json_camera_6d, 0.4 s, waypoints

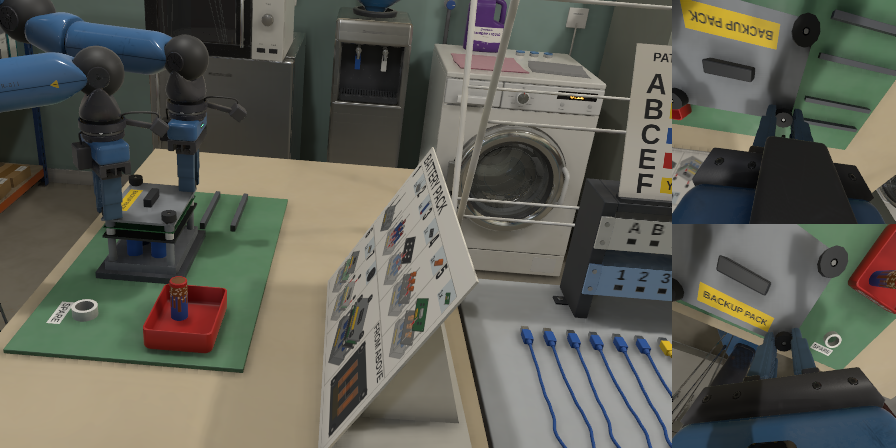R -370 -26 1114, -7 90 43, 58 39 -72, 23. L -267 -77 1238, -7 90 43, 3 -43 90, 24. Base. Camera 1414, 7 -90 -43
{"right": {"position": [-0.370, -0.026, 1.114], "rotation": [0.812, -0.201, 0.548, 0.579, 0.390, -0.716], "gripper": 0.023}, "left": {"position": [-0.267, -0.077, 1.238], "rotation": [-0.997, -0.075, -0.008, 0.026, -0.433, 0.901], "gripper": 0.024}, "base": [0.000, 0.000, 0.000]}

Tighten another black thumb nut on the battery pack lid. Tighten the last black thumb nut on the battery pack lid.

{"right": {"position": [-0.370, -0.027, 1.114], "rotation": [0.835, -0.185, 0.519, 0.546, 0.398, -0.737], "gripper": 0.038}, "left": {"position": [-0.266, -0.078, 1.238], "rotation": [-0.995, -0.093, 0.028, 0.065, -0.430, 0.901], "gripper": 0.039}, "base": [0.000, 0.000, 0.000]}
